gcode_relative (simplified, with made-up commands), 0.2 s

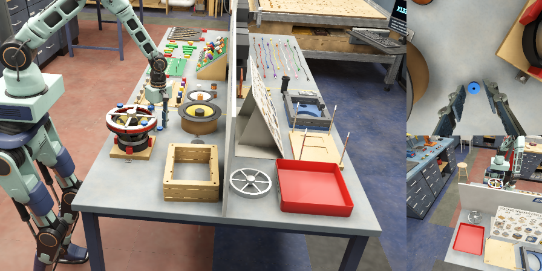R 501 134 27, 1 1 -100, -71 -70 -1, 40. Base. Camera 739 -1230 831, -3 85 -53, 100 6 4

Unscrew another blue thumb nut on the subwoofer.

G91 G1 X-0.7 Y0.1 Z25.1 A0.0 B-0.1 C-4.3 S39.6
